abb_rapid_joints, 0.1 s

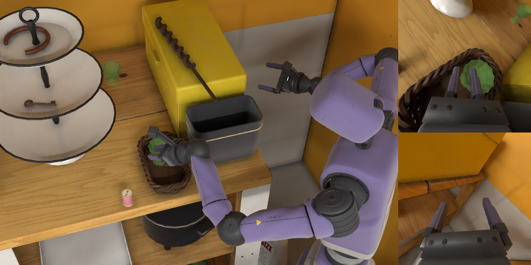R joints 2 102 -28 117 -39 -35 -77, 427 -352 54, 98 -5 -19, 6 -84 53, 68. L joints 74 31 -57 85 -147 63 53, 570 113 64, 82 -10 -57, 0 -98 18, 20. Torso joints 314. Camera 3 955 1200, 31 -62 -72, -89 -46 1
T_ROB_R: MoveAbsJ [2.2,101.5,-28.2,117.4,-38.6,-35.5,-77.4], vmax, fine, tool0;
T_ROB_R: g_MoveTo 68.0;
T_ROB_L: MoveAbsJ [73.6,31.1,-57.2,85.3,-146.6,63.4,53.3], vmax, fine, tool0;
T_ROB_L: g_MoveTo 19.6;
Set_torso [314.4];

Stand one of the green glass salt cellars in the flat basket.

T_ROB_L: g_MoveTo 23.2;
